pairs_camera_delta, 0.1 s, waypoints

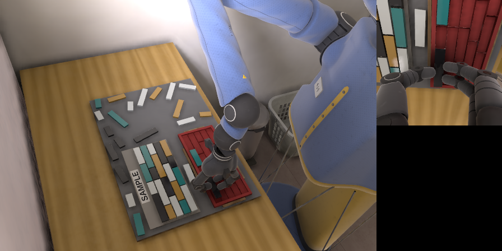R 81 195 1148, -9 63 77, 91 -25 32, 14, tips 0 -19 159, 15 17 160, -15 17 160. Base. Camera 1033, 9 -64 -76

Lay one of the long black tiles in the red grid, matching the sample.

position x=+2 y=+6 z=-1 rotation rx=-0.4 ry=+0.0 rz=-0.3 grip=-14 thumb thumb_x=+0 thumb_y=+4 thumb_z=-2 index index_x=+0 index_y=-3 index_z=-1 middle middle_x=+0 middle_y=-3 middle_z=-1 | base forward=-1 left=+0 turn_left=+0.0
